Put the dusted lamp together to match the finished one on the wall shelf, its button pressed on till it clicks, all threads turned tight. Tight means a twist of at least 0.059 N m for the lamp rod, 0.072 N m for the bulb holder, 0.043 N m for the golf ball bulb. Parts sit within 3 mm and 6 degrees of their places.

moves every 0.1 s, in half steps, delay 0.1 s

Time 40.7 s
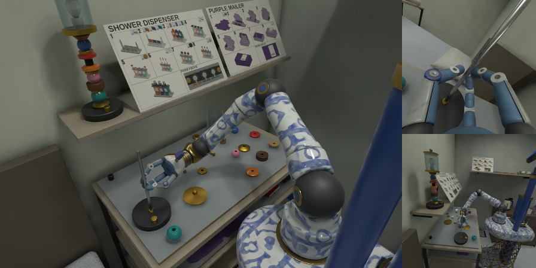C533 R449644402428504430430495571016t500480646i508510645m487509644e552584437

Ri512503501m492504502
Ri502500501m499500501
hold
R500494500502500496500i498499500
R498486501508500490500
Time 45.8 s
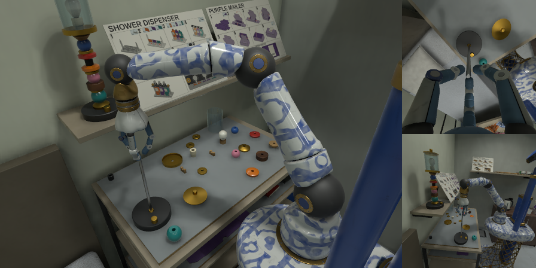C533 R449611400500600500590500456019t500482647i515508646m485509647e530550399

Rt500505500m504497500
Rt500505500i496498500m504497500
Rt500504500i496498500m504498500
Rt500505497i493496496m507496496
Rt500512493i485491490m515491490
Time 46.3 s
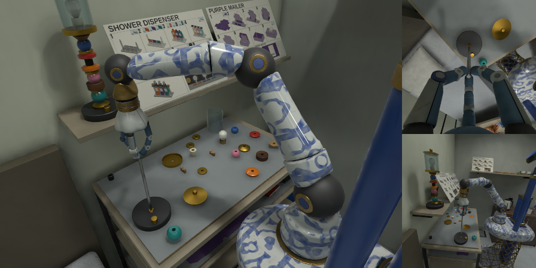C533 R449611400500600500590500456007t500488647i510506647m490506647e530550399

Rt500516490i482489486m519489486
Rt500517489i480489485m520489484
Rt500520487i477487482m524487481
R502496499500506500500t500521486i475486480m525485479
R502496499500542500500t500521486i474485479m526485479
R502496499500580500500
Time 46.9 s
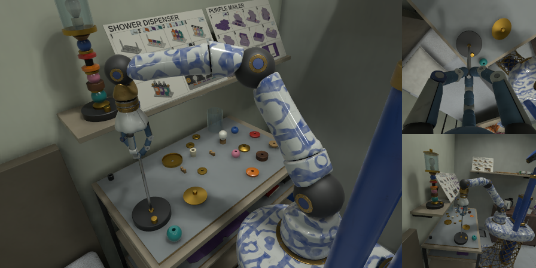C533 R449611400500600500589500454004t500490645i509505645m492505645e530550399

R500500500500598500500m526485478
R500500500500600500500
R500498500500600500500e498492485
R499498498500600500500
R498500501500600500500
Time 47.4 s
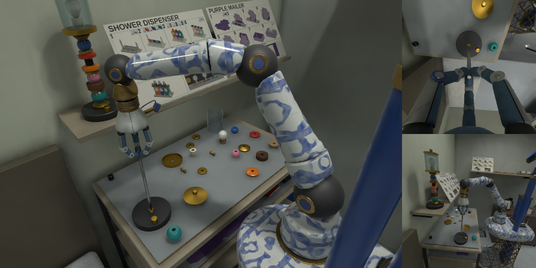C533 R449611400500600500521500402003t500490645i509505645m492505645e530547394

R500500500501600502500
R500498500501600502500
R500498500500600500500
R498498501500602500500
R498500501500602500500
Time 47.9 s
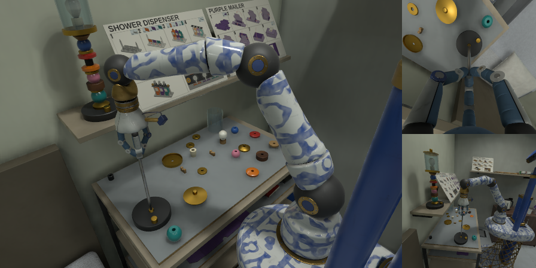C533 R448611400500600501432500427003t500490645i509505645m492505645e529545388

R501500502498600501500
R501500502498600501500
R500498500500600500500
R500496500500600500500
R500498500501600502500
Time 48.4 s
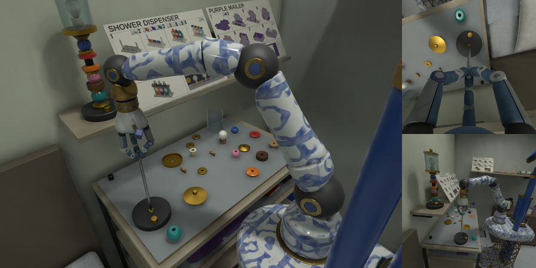C533 R448611401501600500401501515003t500490645i509505645m492505645e528544384

R500498500501600502500
R500496500500600500500
R501496502500600500500
R501498502500600500500
R503498501500600500500
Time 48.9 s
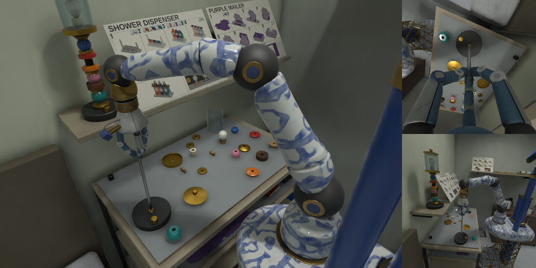C533 R448611401501600500456500590003t500490645i509505645m492505645e527543380

R503496501500600500500
R502496499501602502500
R502498499501600502500
R502496499500600500500e500500496
R501496502500600500500t500521487i474484478m525484479
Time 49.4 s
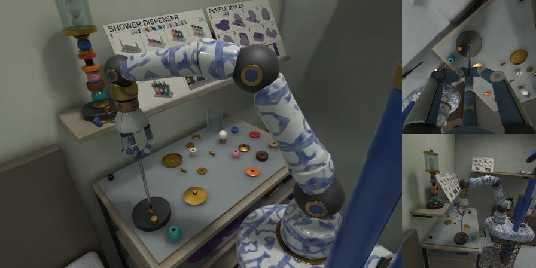C533 R449611401500600500549500587003t500490645i509505645m492505645e526543376

R503498501500602500500
R502496499500600500500
R502496499500594500500
R502498499501558502500
hold
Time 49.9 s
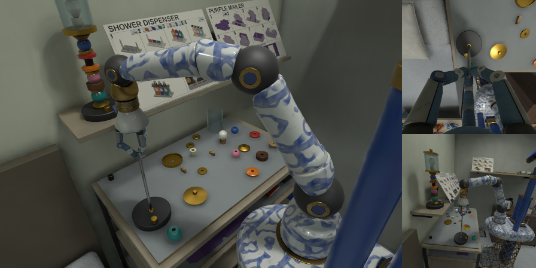C533 R449611401500600499599500511003t500490645i509504645m492504645e525543374

R503496501500502500500
hold
Rt500517490i480488485m520488485
Rt500506497i493496496m507496496
Rt500499500i501500500m499500500
R500498500t500499500i501501500m499501500
R500498500t500499500i501501500m499501500
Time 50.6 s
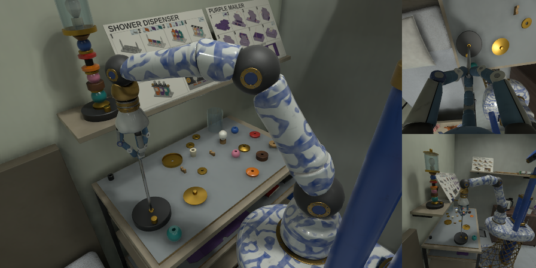C533 R449611401499600500600501503007t500487646i510505646m490505646e526543373

Rt500499499i501501499m499501499
Rt500498499i502501499m498501499
hold
R500500500500492500500
R500500500500456500500t500499501i502501501m498502501
R500500500500416500500t500498501i502502501m498502501
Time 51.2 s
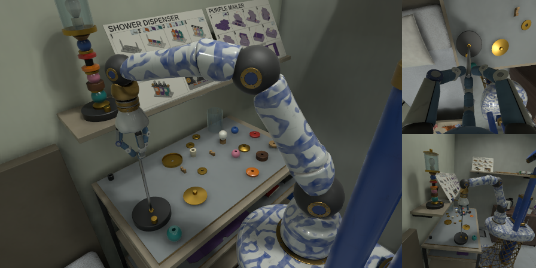C533 R449611401500600500599501510013t500485645i513507645m488506645e526543374

R500500500500398500500i502502502
R501500502502396499500m498501501
R499500503502394499500
R498500501499394498500
R500500500499396498500
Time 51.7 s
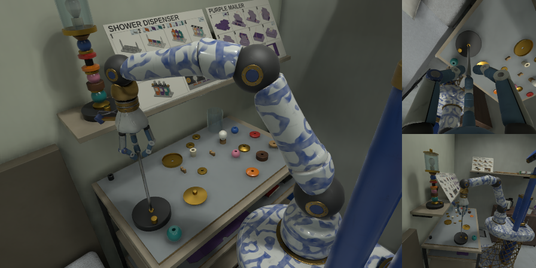C533 R449611401500600500548500588018t500483646i515509647m485508646e526543376

R500498500500394500500
R500498500500394500500
R498500501500396500500
R498500501500396500500
R499500498500394500500
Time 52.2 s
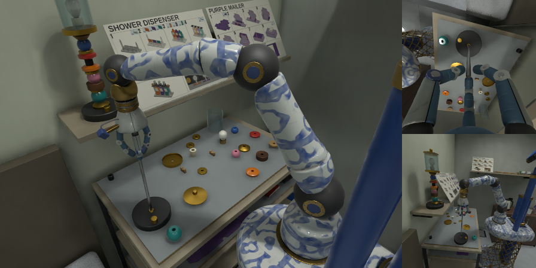C533 R448611401500600500451500587018t500483646i515509647m485508646e527543380

R501500497499394498500
R500500500499396498500
R500500500500396500500e504504521
R502498499500394500500
R502498499500394500500
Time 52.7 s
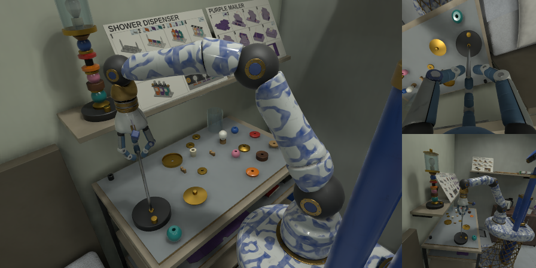C533 R448611401500600500400500504018t500483646i515509647m485508646e528544384

R499500498500396500500
R500500500502396499500
R502500499502394499500
R502500499500394500500
R500500500500396500500
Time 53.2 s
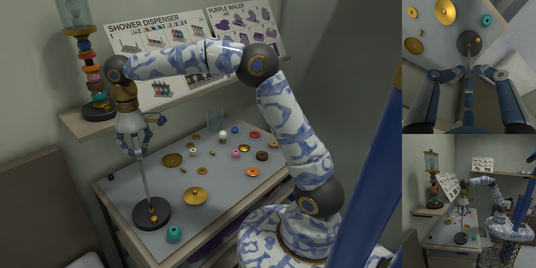C533 R448611400500600501444500417018t500483646i515509647m485508646e529545388

R500500500500396500500
R502500499500396500500e502510527
R502500499502394499500
R501500502502394499500
R500500500500396500500
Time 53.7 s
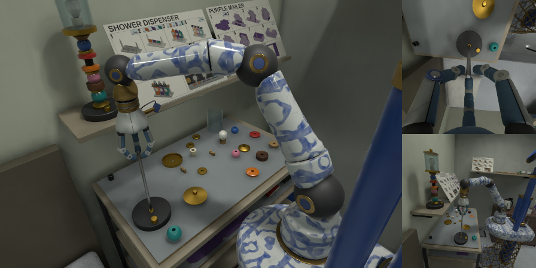C533 R449611400500600500540501408018t500483646i515509647m485508646e530547394

R501500502500404500500
R501500502500440500500
hold
R501498497500498500500
R502500499t500502500i497498500m502499500
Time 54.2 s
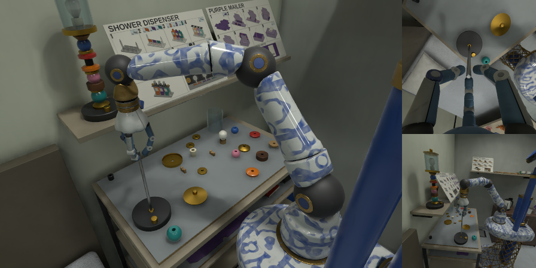C533 R449611400499600500583501445018t500483646i515509647m485508646e531549398

Rt500504500i495497500m504498500
Rt500504500
Rt500504500i496497499m504498500
Ri499499499m502499500
Rt500506497i491495495m508495496
Rt500514492i481489488m517490488
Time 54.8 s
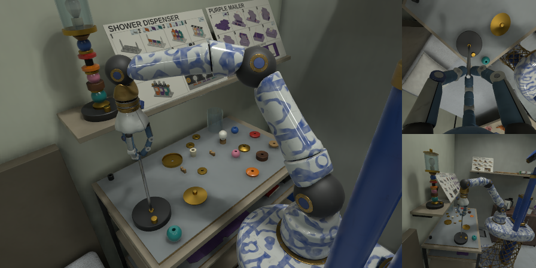C533 R449611400499600500583501444008t500487647i510506646m490506646e531549398

Rt500519488i475486481m523487482
R500498500t500515491i481489486m518490487
Ri481488486
R500496500500506500500
R500498500500542500500
R499498498500580500500
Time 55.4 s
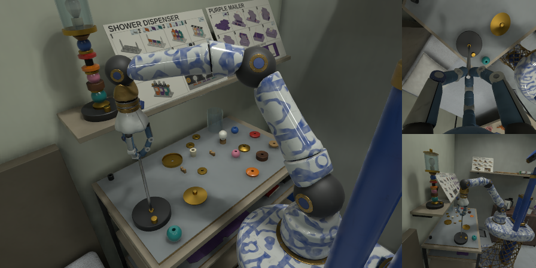C533 R449611401500600500582500443004t500489646i508505645m492505645e531549398

R499496498500598500500t500516491i480487485m519488486
R500498500500600500500t500518489i477486482m521487484
R500498500500600500500t500521487i474485479m523485481
R500496500500600500500t500522486i473485477m524484479
R500496500500600500500
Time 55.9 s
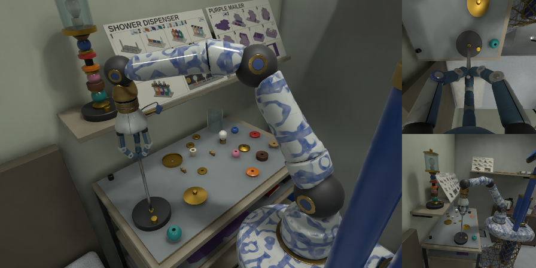C533 R449611400500600500508500400004t500489645i508504645m492505645e530547392

R500498500501600502500
R500496500501600502500
R500496500498602501500
R500496500498602501500
R500496500500600500500
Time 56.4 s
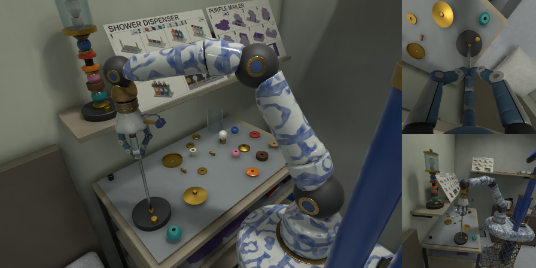C533 R448611400500600500422500437003t500489645i508504645m492505645e529545387

R500496500500600500500
R501496502500600500500e499498491
R503496501501600502500
R503496501501600502500
R502496499500600500500
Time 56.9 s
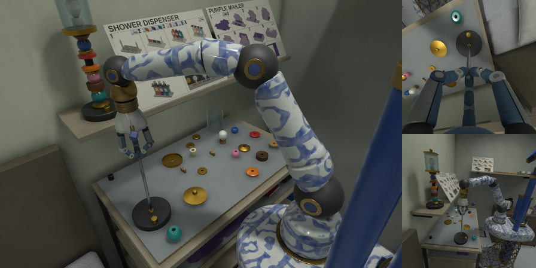C533 R448612401500600500404500528003t500489645i508504645m492505645e528544383

R500496500500600500500
R503496501500602500500
R503496501501600502500
R502496499501600502500
R502496499498600501500
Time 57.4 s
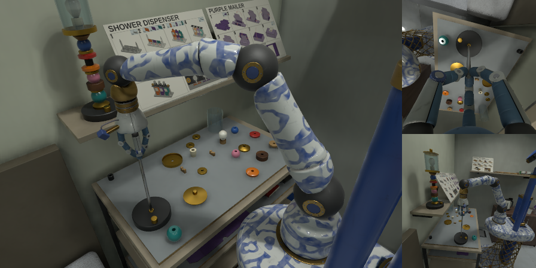C533 R448612401501600500468500595003t500489645i508504645m492505645e527544380

R502496499500600500500
R502496499500600500500
R502496499501600502500m523483480
R502496499501602502500
R502496499500602500500
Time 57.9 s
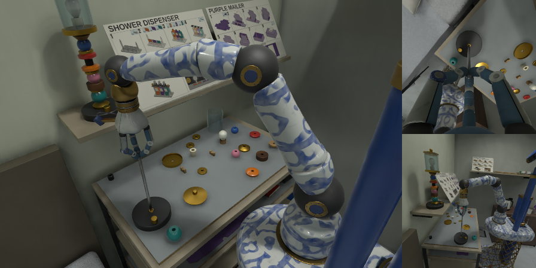C533 R449612401500600499560500580003t500489645i508504645m492505645e526543376

R502496499500600500500
R502496499500600500500
R501496497500592500500
R500496500500556500500
R502496499500520500500
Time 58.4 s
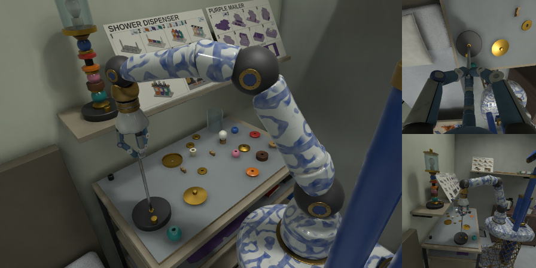C533 R449612401500600499600500498003t500489645i508504645m492505645e525543373

Rt500520487i476486481m520485483
Rt500515491i481489487m515488489
R500496500
Rm515488488
Rt500508496i490494494m508493495
Rt500501500i499500500m501500500
R501496497t500499500i501500500m499500500
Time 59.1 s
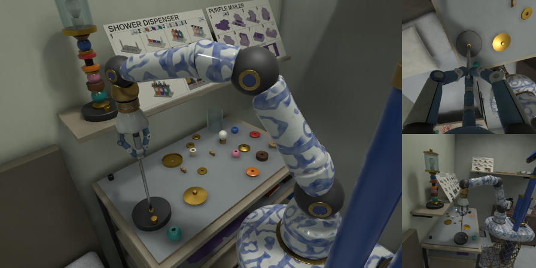C533 R449612401500600500599500490005t500488646i509505646m491505645e525543372

Rt500499499i501501499m499501499
Rt500498499i501501499m498500499
R500500500t500498499i501501499m498501499
Rt500498500m498501500
Rt500500501
R500500500500478500500t500501500
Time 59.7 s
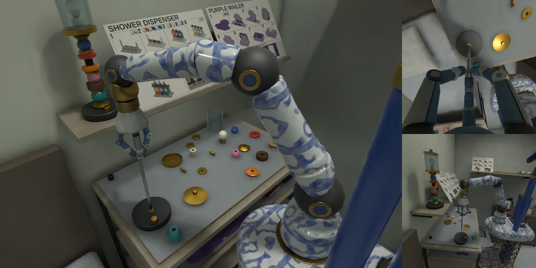C533 R449611400500600500599500490012t500485645i512506645m489506645e525543372

R501500502500436500500t500500501i502501500m499501500
R501500502500408500500t500499500m498501501
R501500502500400500500i502501501
R500498500500400500500t500499500i502501501m498501501e504502519
R500498500500400500500t500499501m498501501
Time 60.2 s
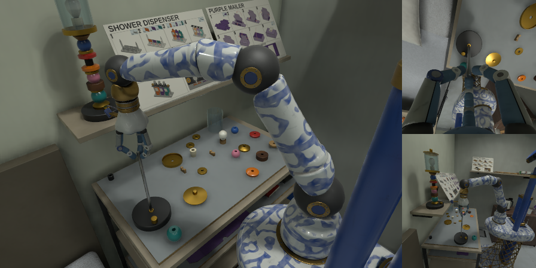C533 R449611400500600499582500557015t500484646i514508646m487507646e526543374

R499500503500400500500
R498500501500400500500t500499500
R500500500500400500500
R500500500500402500500i501501500
R500498500500400500500
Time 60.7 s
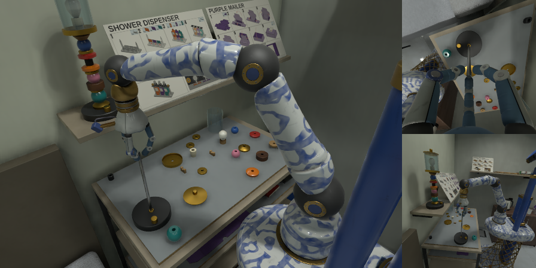C533 R449611401500600500500500600018t500483646i514508646m485508646e527543378

R500500500500400500500
R500500500500400500500
R500500500502400499500
R499500498502400499500
R500500500499400498500
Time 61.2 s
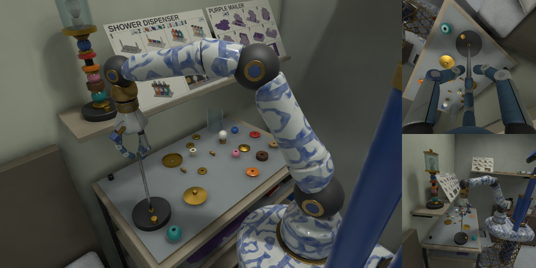C533 R448611400500600501418500557018t500483646i515509646m485508646e527544381

R500500500499402498500
R500500500500400500500
R500498500500400500500e505504520
R502498499500400500500
R502500499500400500500
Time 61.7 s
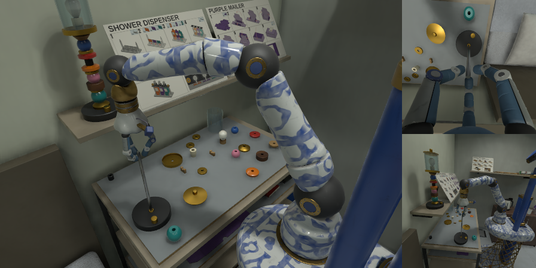C533 R448611400500600500406500465018t500483646i515509646m485508646e528545386

R501500497502400499500
R500500500502400499500
R500500500500400500500
R500500500500400500500
R502500499500402500500
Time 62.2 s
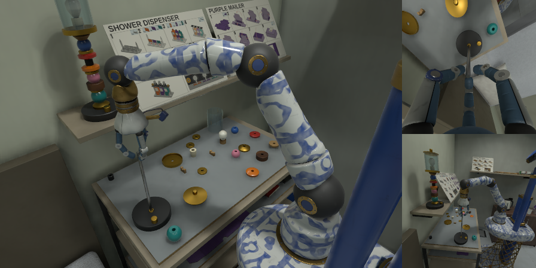C533 R448611400499600500475500403018t500483646i515509646m485508646e530546390

R501500502500400500500e502510527
R501498502502400499500
R501500502502400499500
R502500499500400500500
R502500499500424500500
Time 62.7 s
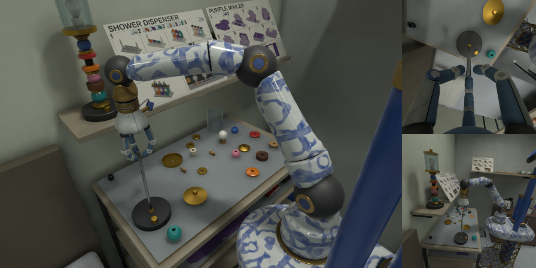C533 R449611400500600500565501424018t500483646i515509646m485508646e530548396

R501500502500464500500
hold
hold
Rt500504500i496498500m504498500
hold
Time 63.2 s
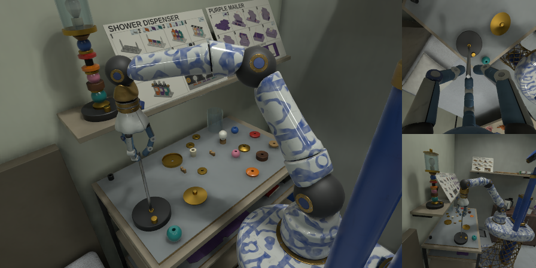C533 R449611400499600500582501443018t500483646i515509646m485508646e531549398

Rt500504500i496498500m504498500
Rt500504500i496497500m504498500
Rt500501500i500499500m501500500
Rt500506497i493496496m507496496
Rt500514492i483490488m517490488
Rt500522486i474485479m526485479
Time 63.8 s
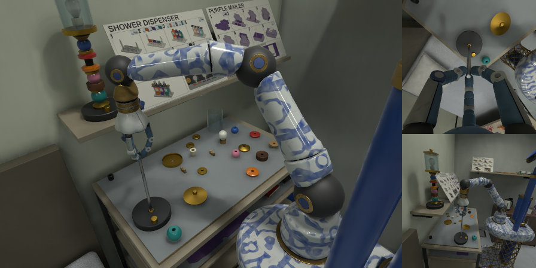C533 R449611400499600500582501443007t500488646i510506646m491506646e531549398

Rt500522485i474485478m526485478
hold
R500496500500524500500
R502496499500564500500i475484479
R501496497500590500500
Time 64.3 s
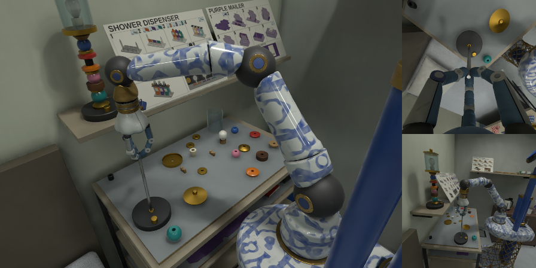C533 R449612400500600500573500432003t500490645i508506645m493505645e530549398

R500496500500600500500
R500496500500600500500
R501496497500600500500
R502496499500602500500
R502496499501600502500
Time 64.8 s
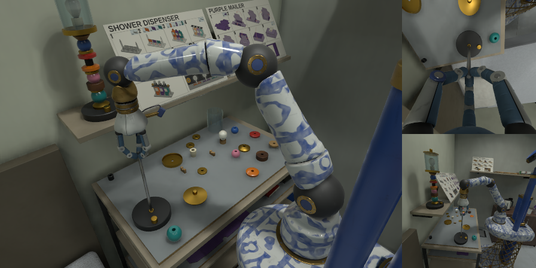C533 R448612400500600500487500401003t500489645i508505645m493505645e529546392

R502496499501600502500
R502496499498600501500
R500496500498600501500
R500496500500600500500m524484479
R502496499500602500500
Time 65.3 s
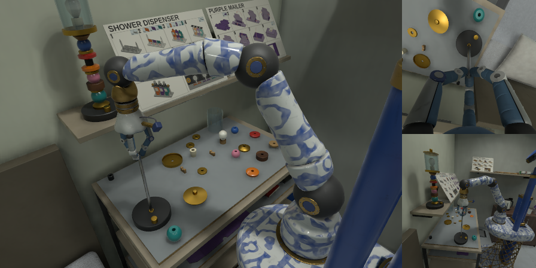C533 R448612401500600500411500454003t500489645i508505645m493505645e529545386

R502496499500600500500e498498492
R502496499500600500500
R502496499500600500500
R501496497501600502500i476483479
R502496499501602502500
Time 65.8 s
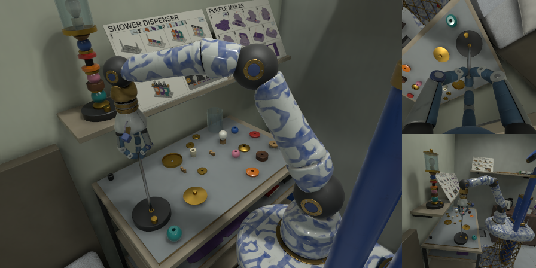C533 R448612401501600500412501547003t500489645i508505645m493504645e527544383

R502496499498600501500
R502496499498600501500
R501496497500600500500
R501496497500600500500
R502496499501602502500
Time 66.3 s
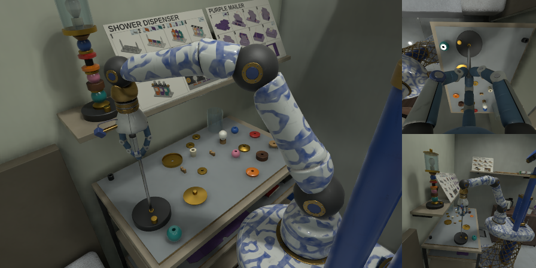C533 R449612401501600499489501599003t500489645i509505645m493505645e526543379

R502496499501600502500
R501496497500600500500
R501496497500602500500
R500496500500600500500
R502496499500600500500i474485479m523483480
